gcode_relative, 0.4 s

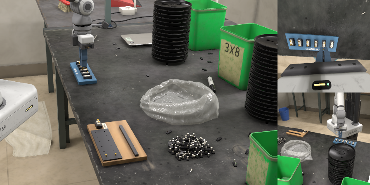R 278 340 827, 0 -1 -100, 70 -71 1, 4. Camera 919 -1003 1385, -27 87 -42, 95 31 3

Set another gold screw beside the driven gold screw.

G91 G1 X0.1 Y0.1 Z-7.9 A0.0 B0.0 C0.0 S0.0
